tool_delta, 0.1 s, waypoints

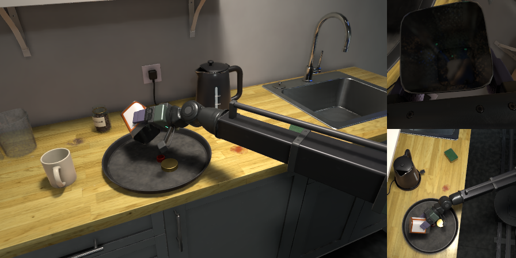R -169 426 770, -88 32 36, -47 -70 -53, 75. Base. Camera 552, -2 51 86, 100 3 0

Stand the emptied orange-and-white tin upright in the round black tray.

R504496502502502566495 B500499500
